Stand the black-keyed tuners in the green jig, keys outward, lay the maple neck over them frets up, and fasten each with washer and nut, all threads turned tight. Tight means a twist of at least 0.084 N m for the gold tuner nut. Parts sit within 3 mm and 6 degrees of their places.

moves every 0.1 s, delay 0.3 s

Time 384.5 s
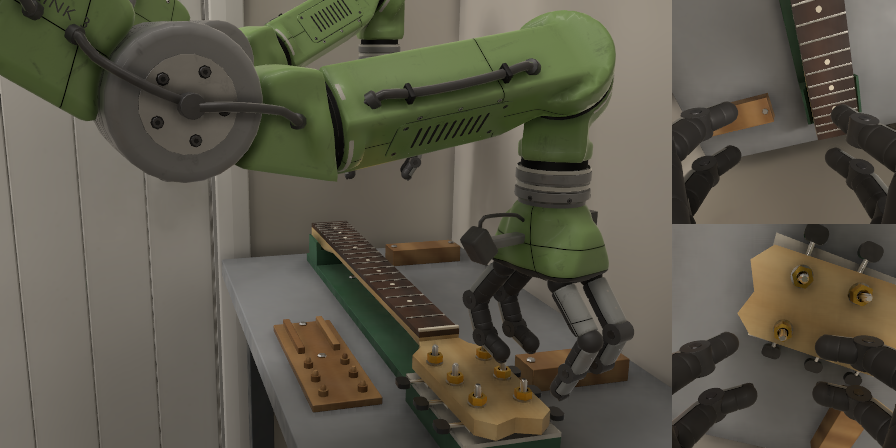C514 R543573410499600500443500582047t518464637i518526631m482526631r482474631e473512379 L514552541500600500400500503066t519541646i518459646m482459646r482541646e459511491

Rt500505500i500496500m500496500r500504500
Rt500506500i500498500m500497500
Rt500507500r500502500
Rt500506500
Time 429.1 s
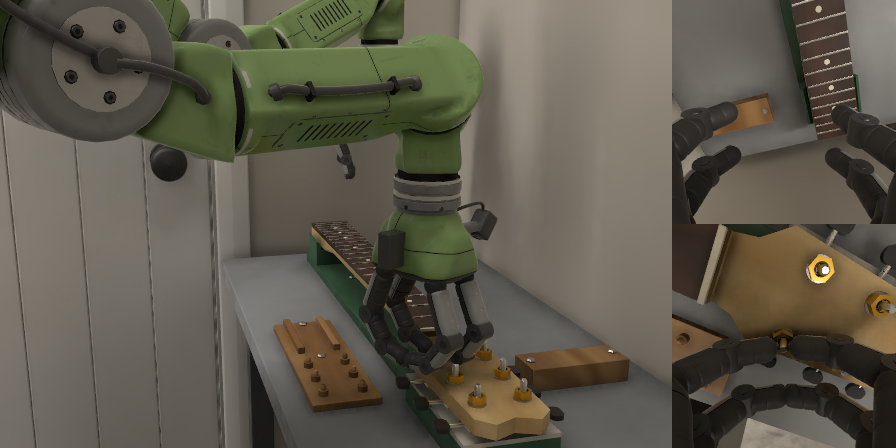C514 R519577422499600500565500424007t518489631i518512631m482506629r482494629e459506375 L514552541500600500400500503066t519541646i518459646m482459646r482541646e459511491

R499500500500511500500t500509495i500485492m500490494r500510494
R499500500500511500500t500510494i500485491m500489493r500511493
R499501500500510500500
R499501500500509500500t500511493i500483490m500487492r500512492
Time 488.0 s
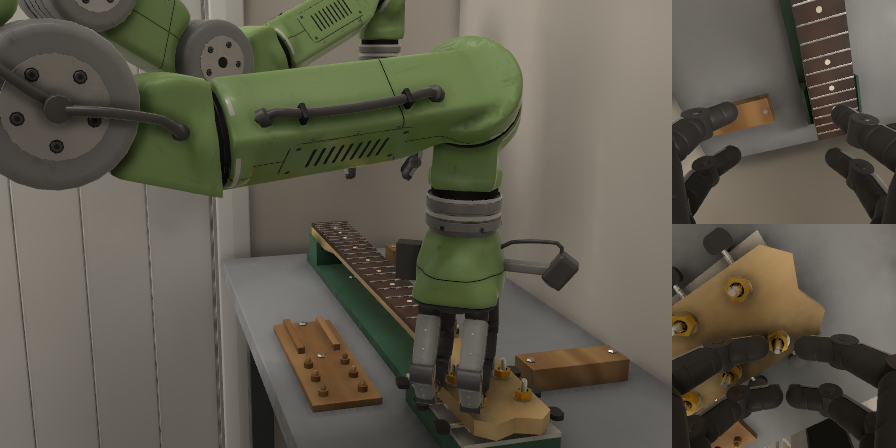C514 R524577405499600500470500405016t519482631i518515631m482509629r482491629e455512371 L514552540500600500400500503066t519541646i518459646m482459646r482541646e459511491

R499498497500487500500m500502501
R499498496500476500500
R499498494500465500500
R500499493501459500500
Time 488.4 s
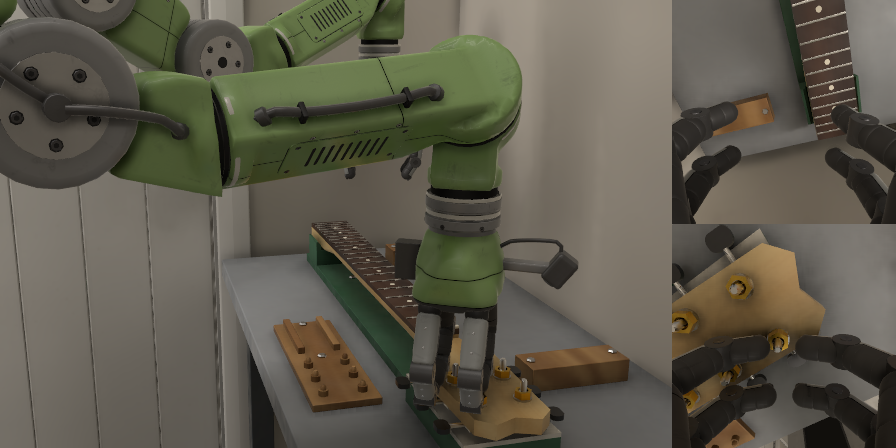C514 R524577405499600500474500404015t519484631i518515631m482513630r482486630e455511371 L514552541500600500400500503066t519541646i518459646m482459646r482541646e459511491

R500500493501458500500
R501500494500462499500
R501501495500469500500e501493500
R501501496500478500500
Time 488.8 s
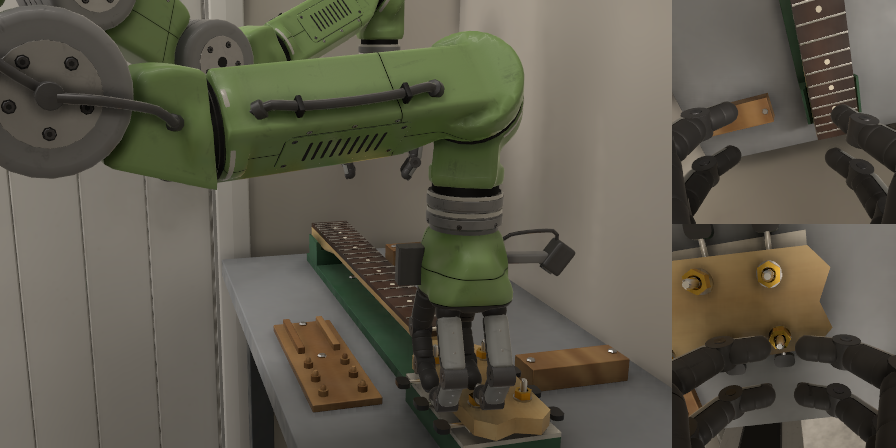C514 R524577403499600500521500402015t519485630i518515630m482514630r482486630e455510371 L514552541500600500400500503066t519541646i518459646m482459646r482541646e459511492

R501501497500487500500
R500501498500494500500
hold
hold
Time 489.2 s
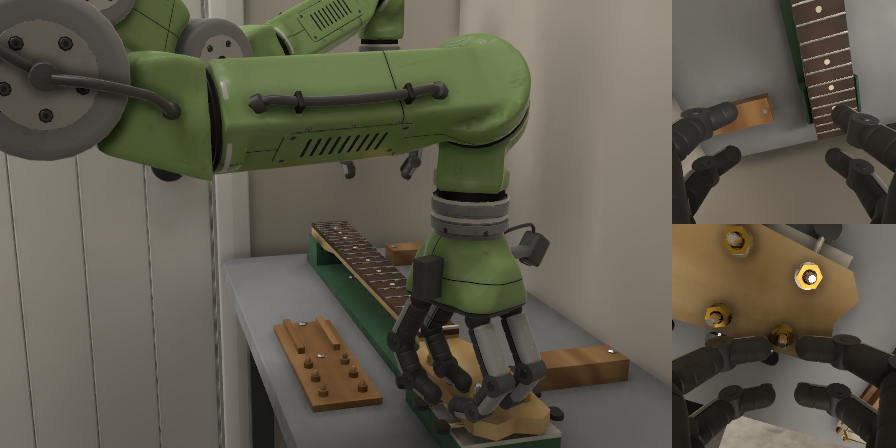C514 R525577401499600500564500423015t519485630i518515630m482514630r482486630e455507371 L514552541500600500400500503066t519541646i518459646m482459646r482541646e459511491

hold
R500499501
R501499502
R501500501
hold
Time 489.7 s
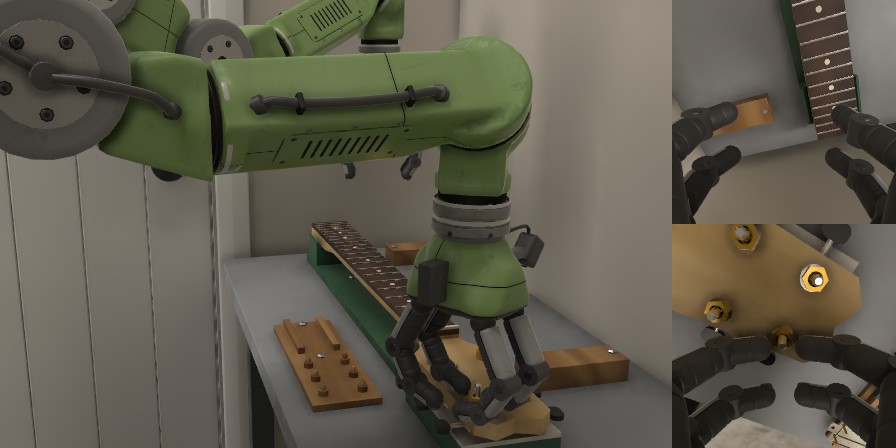C514 R525577401499600500568500427015t519485630i518515630m482514630r482486630e455507371 L514552541500600500400500503066t519541646i518459646m482459646r482541646e459511491

hold
hold
Rt500505500i500495500m500495500r500505500
hold
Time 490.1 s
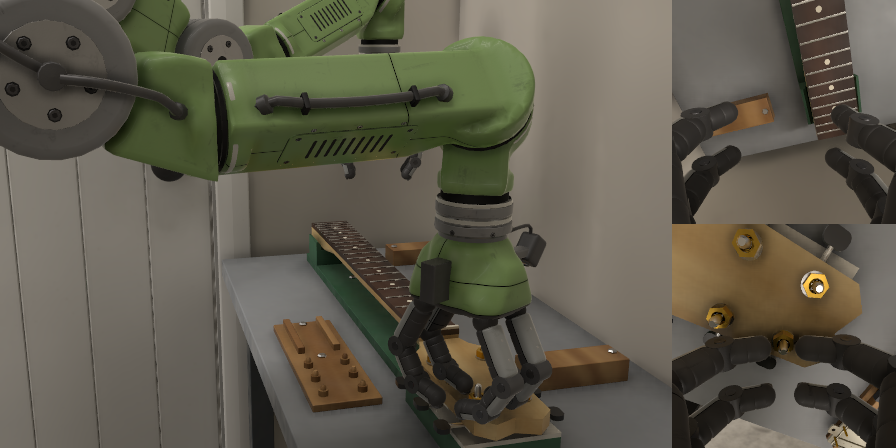C514 R526577401499600500568500427015t519485630i518515630m482514630r482486630e456507371 L514552541500600500400500503066t519541646i518459646m482459646r482541646e459511491

Rt500505500m500495500
Rt499501500i500495500m500495500r500505500
Rt499499500i500500499m500495500r500505500
Ri500500499m500495500
Rt500503498i500494497m500496498r500503498
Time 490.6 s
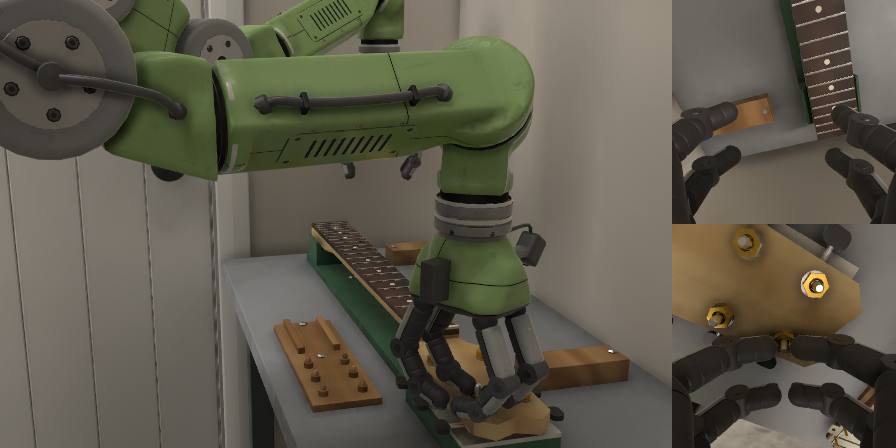C514 R526577401499600500568500427008t519489631i518512631m482510630r482490630e456507371 L514552541500600500400500503066t519541646i518459646m482459646r482541646e459511491

Rt500510494i500484491m500487491r500512491
Rt500516490i500477485m500480484r500520484
Rt500517488i500475482m500479483r500521483
R499500499500501500500t501518488i500474481r500521484
R499500499500503500500m500479484
